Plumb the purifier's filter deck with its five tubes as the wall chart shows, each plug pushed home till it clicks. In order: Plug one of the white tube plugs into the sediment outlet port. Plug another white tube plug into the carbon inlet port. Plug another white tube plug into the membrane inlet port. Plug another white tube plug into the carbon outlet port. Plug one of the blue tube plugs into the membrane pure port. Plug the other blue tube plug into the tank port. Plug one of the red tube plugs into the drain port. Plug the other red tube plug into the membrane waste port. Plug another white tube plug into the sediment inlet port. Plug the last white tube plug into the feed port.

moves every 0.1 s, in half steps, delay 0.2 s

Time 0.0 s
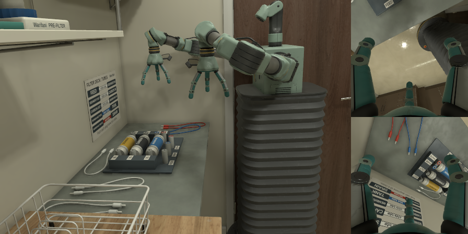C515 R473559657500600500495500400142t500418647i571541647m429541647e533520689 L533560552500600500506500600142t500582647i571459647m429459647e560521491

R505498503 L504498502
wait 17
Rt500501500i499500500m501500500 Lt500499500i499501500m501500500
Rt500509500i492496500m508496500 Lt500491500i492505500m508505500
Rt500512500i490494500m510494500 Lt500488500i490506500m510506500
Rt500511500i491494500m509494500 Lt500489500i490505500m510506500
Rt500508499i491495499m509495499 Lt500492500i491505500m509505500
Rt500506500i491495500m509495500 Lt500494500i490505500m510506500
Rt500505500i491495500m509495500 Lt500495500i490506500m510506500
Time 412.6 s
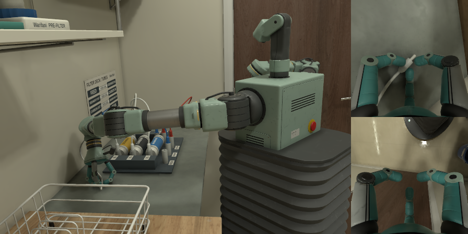C515 R609603600520597484421525556033t500476633i521513633m479512632e667551623 L423636506519585451500450414020t500520632i516491631m485492631e454566480

L504506497498500499500t500491495i488507493m511504494
Lt500500501i502498502m498496503
Lt500504503m496494504
Lt500503503i499499501m501496502
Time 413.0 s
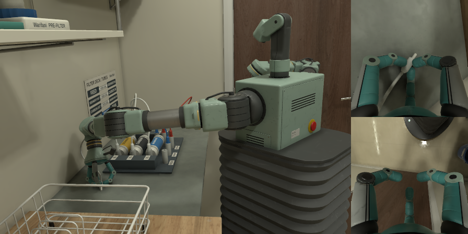C515 R609603600520597484421525556033t500476633i521513633m479512632e667551623 L423636507518585451500450413012t500514629i514494631m487496630e454567481

Lt500496498i492504495m507500497
Lt500490494i486508490m513504492
Lt500490494i486508490m514505491
Lt500493496
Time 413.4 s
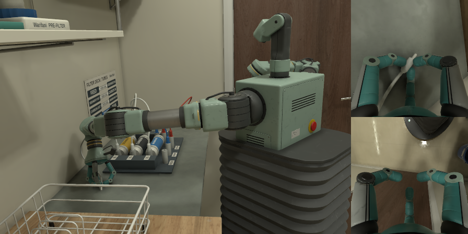C515 R609603600520597484421525556033t500476633i521513633m479512632e667551623 L423636507517585451501450414012t500514630i513493631m487496631e454567481

Lt500495498i486507490
Li486507489m515504490
Lt500497500
Lt500497501
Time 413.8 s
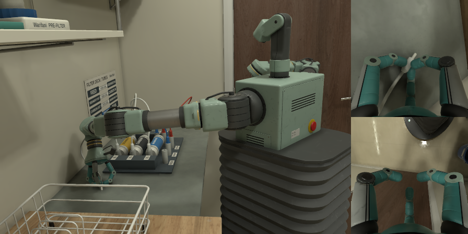C515 R609603600520597484421525556033t500476633i521513633m479512632e667551623 L423636507518585451500450414010t500511627i513493632m487496631e454567481

hold
L504502493
L504498493
L504492493t500498501i485507488m516503489
L503484495
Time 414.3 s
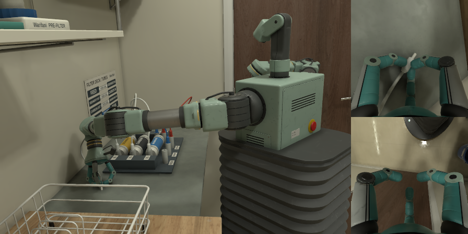C515 R609603600520597484421525556033t500476633i521513633m479512632e667551623 L423636507518585450500450414010t500511628i513493632m487496631e454567481

L500476496
L500468496i485506488m516503488
L502466496
L502474496
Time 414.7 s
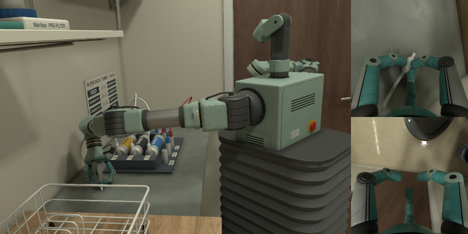C515 R609603600520597485421525556033t500476633i521513633m479512632e667551623 L423634506518585450500449414010t500511629i513493632m487496631e454566480

Lt500498501m517502488
Li484506488
hold
Lm517502487
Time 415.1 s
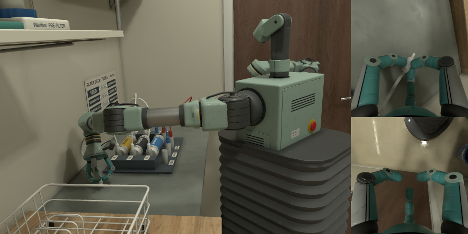C515 R609603600520597485421525556033t500476633i521513633m479512632e667551623 L423631506518585450500449414010t500511629i513493632m487496631e453563480

Li484506487
hold
hold
L508470502503500499500t500499500i484505488
Re495500502 L514442507507502499500m518502487e500460491
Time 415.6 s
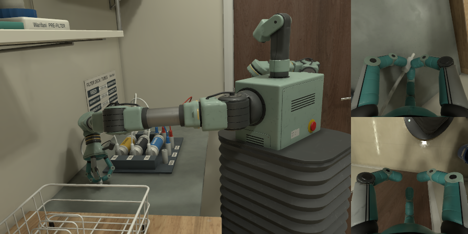C515 R609603600520597484421525556033t500476633i521513633m479512632e667551623 L423631506518585450500449414010t500511630i513493632m487496631e453563480

L529416517519504498500i484505487e498442470
L544404527530508495500i483505487e500446448
L561406538539510495500e501460436
L571410545544512493500e501472440
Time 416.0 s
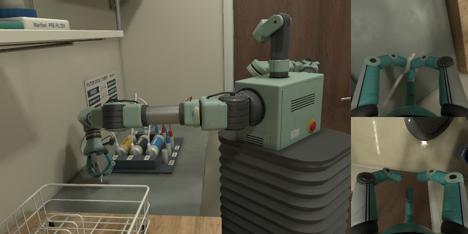C515 R609603600520597484421525556033t500476633i521513633m479512632e667551623 L424624507518586453499452412010t500511630i513493632m487496631e453559477

L580424554546514494500
L586434560545514496500t500500501
L592442562546514499500
L595450564546514499500i483506486m518502486
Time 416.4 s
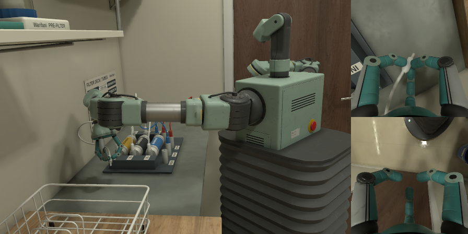C515 R609603600520597484421525556033t500476633i521513633m479512632e667551623 L434611514519594471492472404010t500511630i513493632m487496631e453553467

L597460565547516500500
L599468566547516501500i484505487
L600476569547516501500i484505488m517501488
L600482569547514504500
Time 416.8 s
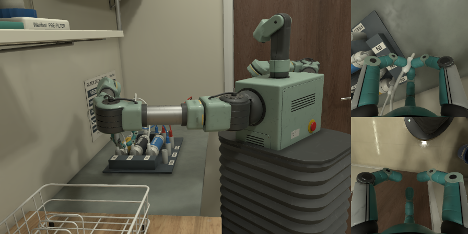C515 R609603600520597484421525556033t500476633i521513633m479512632e667551623 L451603526518598496483499401010t500512631i513493631m487496631e454556460

L598490568549514505500m517501487
L596496567550516508500m518501487
L593506563550516508500
L586514560549516509500m517501488
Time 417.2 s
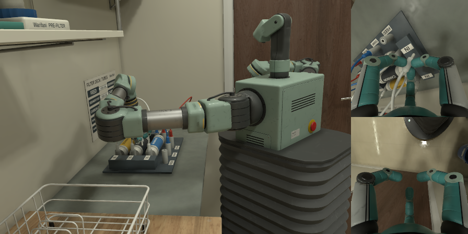C515 R609603600520597484421525556033t500476633i521513633m479512632e667551623 L464601537516597516476520405010t500512631i513493631m487496630e454560458

L574524549546514510500
L559532539542512510500
L543540526532510507500
L529542515
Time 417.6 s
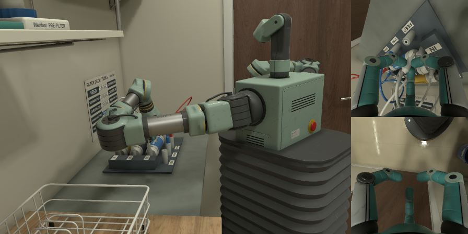C515 R609603600520597484421525556033t500476633i521513633m479512632e667551623 L477603547514591540467542416011t500512631i513493631m487496630e454567457

L516530508
L508518502504500500500m517500488
hold
L503500499502500501500
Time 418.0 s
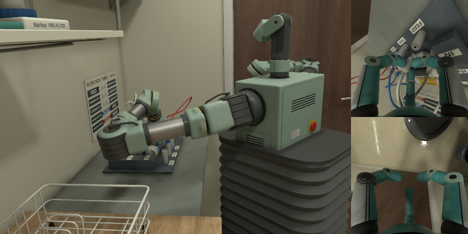C515 R609603600520597484421525556033t500476633i521513633m479512632e667551623 L483609551513585551462552423011t500512631i513493631m487496630e455573455

hold
hold
L501508498505500498500
L503518499510500498500
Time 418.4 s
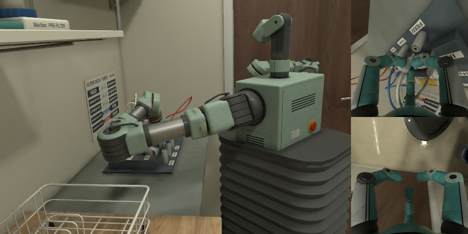C515 R609603600520597484421525556033t500476633i521513633m479512632e667551623 L483610551513584552462553424011t500512631i513493631m487496630e455574454

L504522497510500498500
L504518497
L502514496
L501510498m518500488
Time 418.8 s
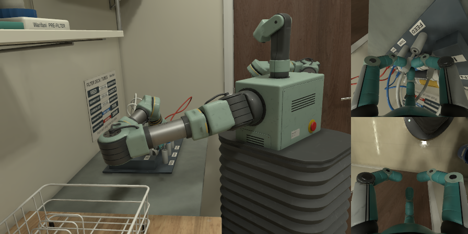C515 R609603600520597484421525556033t500476633i521513633m479512632e667551623 L483612551514582555462556426011t500512631i513493631m487496630e456575452

L501508498
L501506498
L501504498i483505487
hold
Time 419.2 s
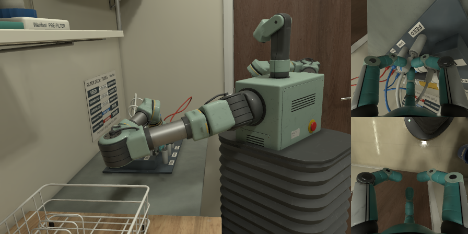C515 R609603600520597484421525556033t500476633i521513633m479512632e667551623 L483614551514582556462557427011t500512631i513493631m487496631e457576451

hold
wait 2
L501504498
L501510498t500500501
L501516498i483504487
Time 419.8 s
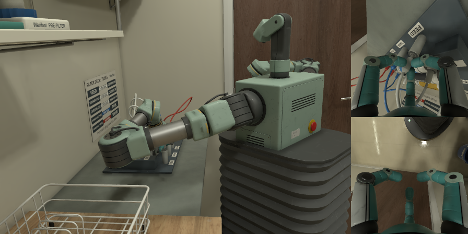C515 R609603600520597484421525556033t500476633i521513633m479512632e667551623 L483615551514582556462557427011t500512631i513493631m487496631e457577451

L501518498
L501512498t500499500i483505488
L501504498i487505491m512504491
Lt500500499i495502498m505501498
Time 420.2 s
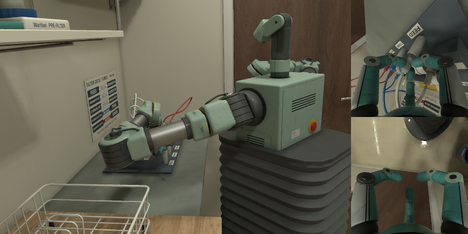C515 R609603600520597484421525556033t500476633i521513633m479512632e666551623 L483617551513581556462557427012t500513632i513492631m487495631e457578451

Lt500501500i501500500m499500500
Lt500502500i502499500m498499500
Lt500504500i503498500m497498500
L503498499t500505500i503498500m497497500
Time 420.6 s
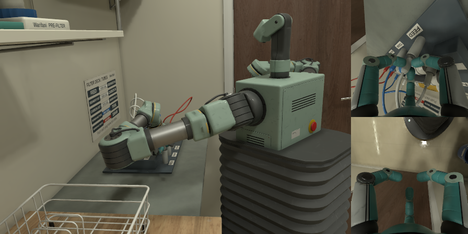C515 R609603600520597484421525556033t500476633i521513633m479512632e666551623 L483617551513582556462557427014t500514632i514492631m486495631e457578451

Li503498500m498498500
Lt500503501i501499501
Lt500502501m499498501
L503492499487500503500i500500501
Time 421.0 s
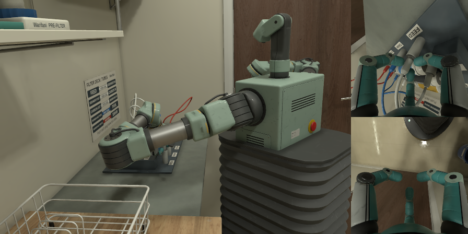C515 R609603600520597484421525556033t500476633i521513633m479512632e666551623 L483617551514582556462557427021t500518632i517490631m483493631e457578451

L504486502477500506500t500501500m499498501
L504478505467500508500t500501500m500498501
L505476507461500510500
L506474505460500509500m500499501
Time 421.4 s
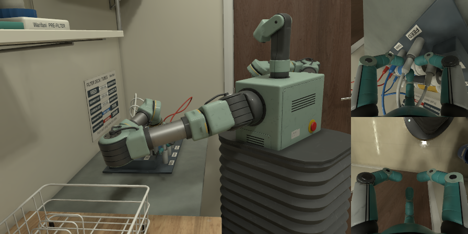C515 R609603600520597485421525556033t500476633i521513633m479512632e667551623 L483616551512586550461551423024t500520632i517489632m482491632e456577454

L505476503461500510500
L504480502471500508500
Lm499499500
hold
